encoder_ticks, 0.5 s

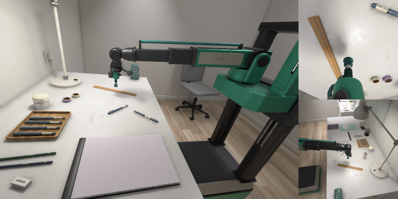R joints 10 84 106 167 0 -84 9, 789 -127 810, 0 0 -100, 33 94 0, 40. Torso joints 577. Camera 766 670 1146, -22 -86 -45, -98 18 13
2159,3008,106,167,2048,1089,2156,40,577

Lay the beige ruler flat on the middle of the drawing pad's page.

2227,2986,122,182,2045,1111,2118,40,577
